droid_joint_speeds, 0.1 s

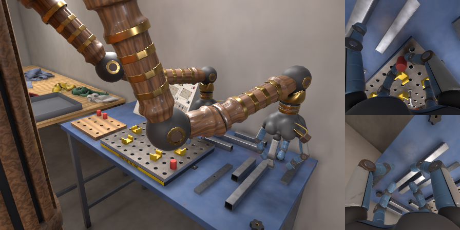R joints 36 13 -11 95 3 -108 -114, 574 -488 1005, 0 0 -100, 0 100 0, 59, tips 0 -40 179, 39 0 179, 0 40 179, -40 0 179. L joints -41 34 20 54 -11 -87 113, 679 -115 935, 0 0 -100, -3 -100 0, 23, tips 0 20 179, 116 0 177, 0 -22 179, -115 0 177. Torso joints 652. Base. Camera -163 -663 1454, 69 61 -39, 67 -74 1

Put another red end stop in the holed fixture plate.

[0.00, 0.00, 0.00, -0.01, 0.00, 0.00, 0.00, 0.69, 0.000, 0.000, 0.000, 0.000, 0.000, 0.000, 0.000, 0.000, 0.000, 0.000, 0.000, 0.000, -0.30, -0.25, -0.01, 0.40, 0.08, -0.16, 0.24, 0.96, 0.000, 0.000, 0.000, 0.000, 0.000, 0.000, 0.000, 0.000, 0.000, 0.000, 0.000, 0.000, 0.000, 0.000, 0.000, 0.00]
